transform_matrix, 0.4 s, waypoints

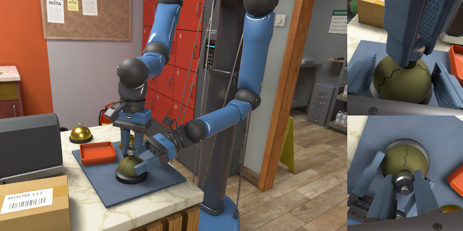R 579 144 93, 0 0 -100, 45 -89 0, 27. L 577 145 53, 92 -27 -28, -28 -96 0, 81. Base. Camera 1002 669 442, -70 -63 -33, -68 73 6
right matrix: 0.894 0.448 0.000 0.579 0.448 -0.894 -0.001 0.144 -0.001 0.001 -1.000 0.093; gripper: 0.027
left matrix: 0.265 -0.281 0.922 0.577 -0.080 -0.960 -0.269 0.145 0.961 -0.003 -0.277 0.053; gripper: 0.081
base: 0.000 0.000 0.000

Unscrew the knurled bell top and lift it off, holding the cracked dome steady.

right matrix: 0.901 0.433 0.001 0.579 0.433 -0.901 -0.001 0.144 0.000 0.001 -1.000 0.093; gripper: 0.039
left matrix: 0.268 -0.276 0.923 0.578 -0.074 -0.961 -0.266 0.146 0.961 0.003 -0.278 0.052; gripper: 0.070
